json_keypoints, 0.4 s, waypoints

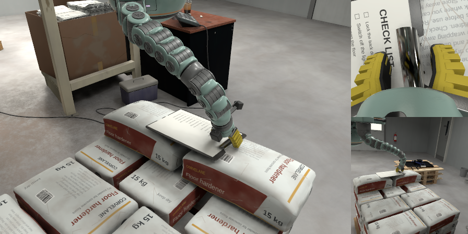R 433 379 815, -40 23 -89, 49 87 0, 54. Camera 1286 340 1412, -84 -14 -52, -17 99 0
{"arm": {"points": [481.2, 351.8, 921.2, 414.7, 347.1, 814.8, 451.0, 411.4, 814.9]}}

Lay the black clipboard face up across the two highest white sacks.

{"arm": {"points": [492.4, 346.3, 975.3, 417.6, 327.1, 869.0, 470.2, 420.2, 869.0]}}
